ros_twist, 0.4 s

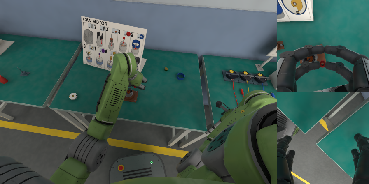R 236 -444 43, 2 0 -100, 54 -84 1, 126, tips 18 -74 147, 18 74 147, -18 74 147, -18 -74 147. L 501 -60 122, 32 -20 -92, -51 -86 1, 0, tips 19 9 130, 18 -4 130, -18 -12 130, -18 12 130. Base. Camera 100 -11 685, 52 -8 -85, -15 -99 0

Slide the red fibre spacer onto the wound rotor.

right_twist: {linear: {x: 0.000, y: 0.001, z: 0.000}, angular: {x: 0.00, y: 0.00, z: 0.00}}
right_gripper: {position: 0.126}
right_thumb: {thumb_x: 0.000, thumb_y: 0.000, thumb_z: 0.000}
right_index: {index_x: 0.000, index_y: 0.000, index_z: 0.000}
right_middle: {middle_x: 0.000, middle_y: 0.000, middle_z: 0.000}
right_ring: {ring_x: 0.000, ring_y: 0.000, ring_z: 0.000}
left_twist: {linear: {x: 0.022, y: 0.083, z: -0.016}, angular: {x: 0.00, y: 0.01, z: 0.14}}
left_gripper: {position: 0.000}
left_thumb: {thumb_x: 0.000, thumb_y: 0.000, thumb_z: 0.000}
left_index: {index_x: 0.000, index_y: -0.004, index_z: -0.001}
left_middle: {middle_x: 0.000, middle_y: 0.000, middle_z: 0.000}
left_ring: {ring_x: 0.000, ring_y: 0.000, ring_z: 0.000}
cmd_vel: {linear: {x: 0.000, y: 0.000}, angular: {z: 0.000}}
